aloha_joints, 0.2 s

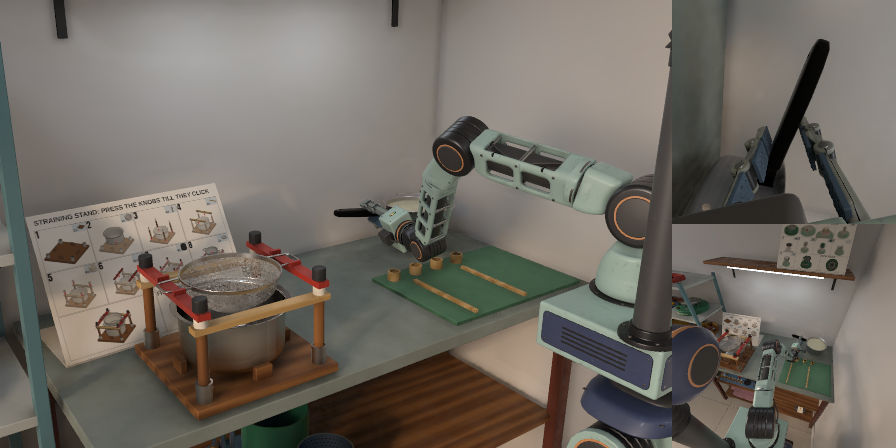R joints -15 76 -25 82 20 -60 -103, 845 -71 971, 98 -18 -1, 9 47 88, 39. Torso joints 425. Base. Camera -587 1080 1551, 77 -56 -32, -58 -81 1
[-0.262, 1.332, -0.440, 1.423, 0.345, -1.044, -1.805, 0.28, 0.425, 0.000, 0.000, 0.000]

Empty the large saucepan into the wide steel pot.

[-0.286, 1.331, -0.472, 1.437, 0.360, -1.050, -1.878, 0.00, 0.425, 0.000, 0.000, 0.000]
